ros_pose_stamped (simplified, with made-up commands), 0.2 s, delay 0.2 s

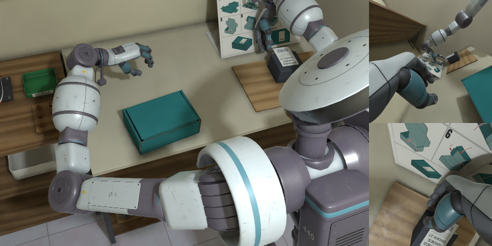R 809 -383 895, -78 9 -62, 61 -8 -79, 30, tips 21 33 153, 30 83 154, 6 83 154. L 758 195 986, 12 -52 -85, -19 83 -53, 30, tips 21 -33 154, 30 -83 155, 5 -83 155. Base. Camera -217 465 1995, 54 -26 -80, -35 -93 7
right_pose: {position: {x: 0.8091, y: -0.3831, z: 0.8950}, orientation: {x: -0.676, y: -0.593, z: 0.292, w: 0.326}}
right_gripper: {position: 0.0296}
right_thumb: {thumb_x: 0.0215, thumb_y: 0.0332, thumb_z: 0.1529}
right_index: {index_x: 0.0299, index_y: 0.0833, index_z: 0.1544}
right_middle: {middle_x: 0.0058, middle_y: 0.0832, middle_z: 0.1543}
left_pose: {position: {x: 0.7580, y: 0.1946, z: 0.9864}, orientation: {x: -0.108, y: 0.955, z: -0.275, w: 0.031}}
left_gripper: {position: 0.0301}
left_thumb: {thumb_x: 0.0215, thumb_y: -0.0329, thumb_z: 0.1536}
left_index: {index_x: 0.0301, index_y: -0.0835, index_z: 0.1547}
left_middle: {middle_x: 0.0054, middle_y: -0.0833, middle_z: 0.1548}
base: {forward: 0.0000, left: 0.0000, turn_left: 0.000}

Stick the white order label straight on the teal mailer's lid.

right_pose: {position: {x: 0.7985, y: -0.4268, z: 0.8915}, orientation: {x: -0.673, y: -0.596, z: 0.294, w: 0.325}}
right_gripper: {position: 0.0192}
right_thumb: {thumb_x: 0.0215, thumb_y: 0.0382, thumb_z: 0.1530}
right_index: {index_x: 0.0298, index_y: 0.0779, index_z: 0.1544}
right_middle: {middle_x: 0.0058, middle_y: 0.0769, middle_z: 0.1543}
left_pose: {position: {x: 0.7582, y: 0.1947, z: 0.9862}, orientation: {x: -0.108, y: 0.955, z: -0.275, w: 0.031}}
left_gripper: {position: 0.0299}
left_thumb: {thumb_x: 0.0214, thumb_y: -0.0330, thumb_z: 0.1536}
left_index: {index_x: 0.0302, index_y: -0.0839, index_z: 0.1548}
left_middle: {middle_x: 0.0054, middle_y: -0.0834, middle_z: 0.1548}
base: {forward: -0.0001, left: 0.0000, turn_left: 0.000}
